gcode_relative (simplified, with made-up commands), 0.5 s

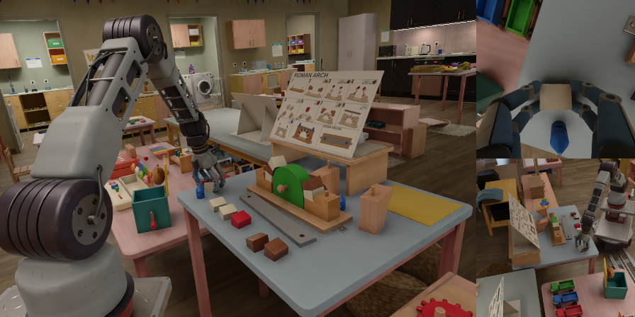R 943 -154 22, 17 -12 -98, -58 -82 0, 42, tips 18 -29 146, 18 29 146, -18 29 146, -18 -29 146. Base. Camera -126 -319 472, 95 5 -31, 2 -100 -9

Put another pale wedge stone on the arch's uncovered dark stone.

G91 G1 X-6.8 Y-9.8 Z77.9 A-1.3 B5.0 C8.8 S27.1
